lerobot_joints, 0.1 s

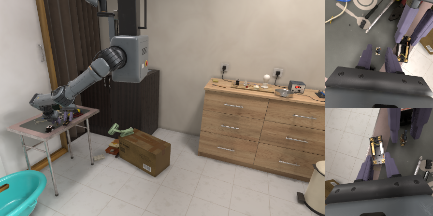R joints 59 18 -89 53 -51 19 -159, 525 -30 26, -11 62 -78, 99 17 0, 31. L joints 49 14 -58 48 -58 -9 -160, 579 31 35, 10 -56 -82, -99 -17 0, 34. Torso joints 315. Base. Camera -369 1296 733, 11 -92 -38, -99 -13 3
{"right_j1.pos": 59.4, "right_j2.pos": 18.2, "right_j3.pos": -89.2, "right_j4.pos": 52.7, "right_j5.pos": -51.0, "right_j6.pos": 19.2, "right_j7.pos": -159.1, "right_grip.pos": 33, "left_j1.pos": 48.9, "left_j2.pos": 14.3, "left_j3.pos": -57.8, "left_j4.pos": 48.4, "left_j5.pos": -58.3, "left_j6.pos": -8.7, "left_j7.pos": -160.5, "left_grip.pos": 36, "t1.pos": 315.4, "forward.pos": 0.0, "left.pos": 0.0, "turn_left.pos": 0.0}

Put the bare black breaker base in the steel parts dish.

{"right_j1.pos": 61.2, "right_j2.pos": 22.1, "right_j3.pos": -86.7, "right_j4.pos": 60.7, "right_j5.pos": -53.4, "right_j6.pos": 16.9, "right_j7.pos": -155.2, "right_grip.pos": 0, "left_j1.pos": 49.4, "left_j2.pos": 15.9, "left_j3.pos": -56.9, "left_j4.pos": 53.0, "left_j5.pos": -60.4, "left_j6.pos": -10.2, "left_j7.pos": -157.3, "left_grip.pos": 36, "t1.pos": 315.6, "forward.pos": 0.0, "left.pos": -0.1, "turn_left.pos": 0.0}
